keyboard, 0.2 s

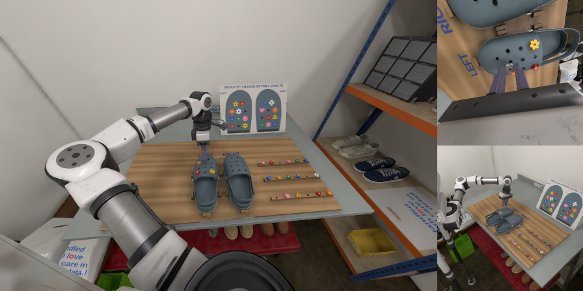R -60 441 439, 1 97 -23, 8 -23 -97, 20. Base. Camera 570, 0 66 75, 100 0 0

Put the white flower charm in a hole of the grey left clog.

> d2 f15 s3 e1 x20
